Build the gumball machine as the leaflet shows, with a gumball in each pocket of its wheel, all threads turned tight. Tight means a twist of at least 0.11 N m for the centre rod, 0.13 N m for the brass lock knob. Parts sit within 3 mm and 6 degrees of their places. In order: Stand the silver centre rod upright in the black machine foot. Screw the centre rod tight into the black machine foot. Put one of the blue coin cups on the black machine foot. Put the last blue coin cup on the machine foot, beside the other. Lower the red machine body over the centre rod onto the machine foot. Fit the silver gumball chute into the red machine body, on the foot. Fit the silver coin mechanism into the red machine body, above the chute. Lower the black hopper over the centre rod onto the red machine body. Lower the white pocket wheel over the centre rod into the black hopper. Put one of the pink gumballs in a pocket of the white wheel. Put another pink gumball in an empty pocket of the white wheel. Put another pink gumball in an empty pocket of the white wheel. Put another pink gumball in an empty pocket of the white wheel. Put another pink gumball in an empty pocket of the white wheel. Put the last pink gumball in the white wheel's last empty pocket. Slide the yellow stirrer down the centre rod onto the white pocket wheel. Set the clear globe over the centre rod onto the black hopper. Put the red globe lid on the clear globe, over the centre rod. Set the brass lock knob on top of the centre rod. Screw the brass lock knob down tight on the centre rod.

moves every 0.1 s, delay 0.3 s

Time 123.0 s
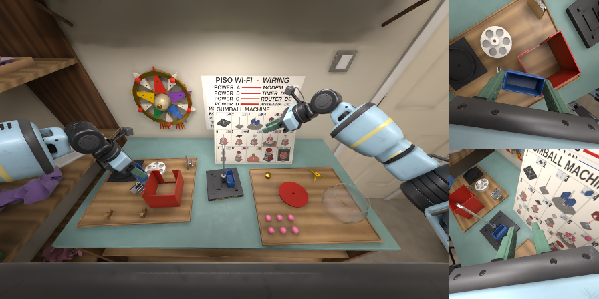C544 R538594375438570535549500587029e609570290 L419617342520596521573500431069e365543273 E500544

L554501508500515499500e532501531
L553503508500514499500e533504530
L550508507500514499500e534507527
L548515507500513498500e534511524
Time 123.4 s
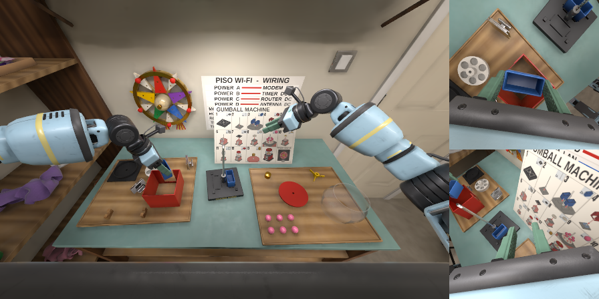C544 R538594376438570535549500587029e609570290 L446618346526596515552499415069e378544288 E500544

L545518507501512498500
L542528505501511498500
L539533506502511498500
L537537506501510498500
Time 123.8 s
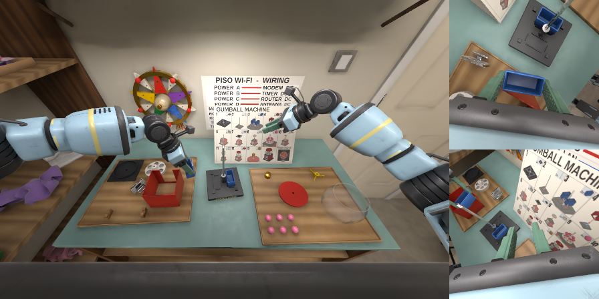C544 R538594376438570535549500587029e609570290 L465622349529595510537498407069e394548299 E500544

L535538505501509499500e537525510
L524533504501506499500e528520506
L512525502501503499500
L503515501
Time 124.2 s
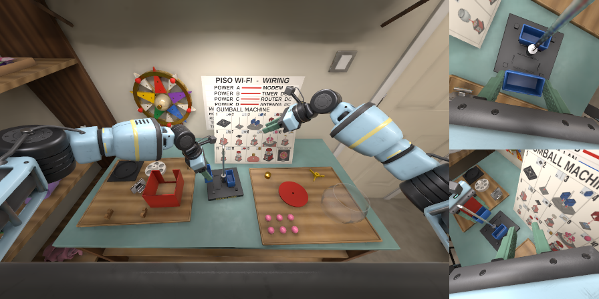C544 R538594375438570535549500587029e609570290 L482637352533594505521498402069e409560305 E500544

hold
hold
hold
hold
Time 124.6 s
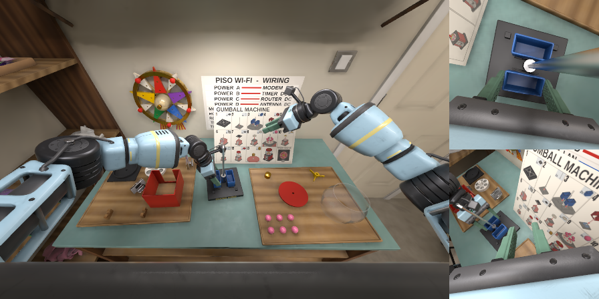C544 R539594376438570535549500587029e609570291 L487645353534594505516499401069e414564306 E500544

hold
L500503498500500500500
L501503498501500499500
L502503498
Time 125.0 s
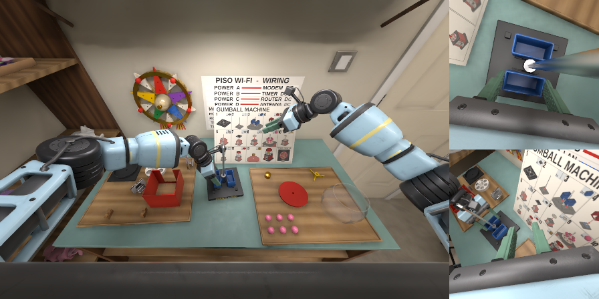C544 R538594375438570535549500587029e609570291 L487645353534594505516500401069e414564306 E500544

L500504498
L501504499
L501505499
L500506499
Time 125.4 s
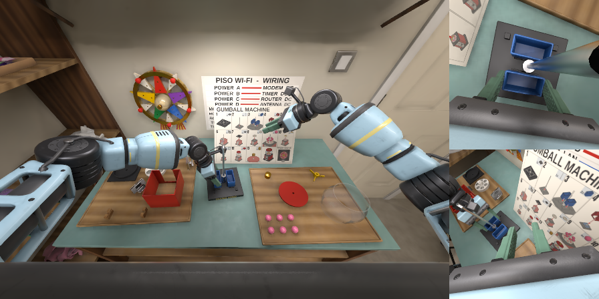C544 R538594375438570535549500587029e609570291 L488645353535594507516501401069e413564306 E500544

L500507498
L499507498
hold
hold
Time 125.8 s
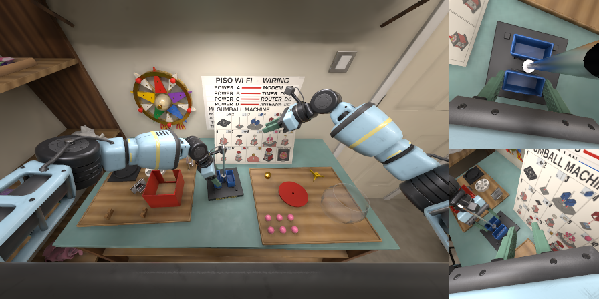C544 R538594376438570535549500587029e609570291 L488646353535594507516502401069e413564306 E500544

L500508499
L501508499
L501508499
hold
L500509499
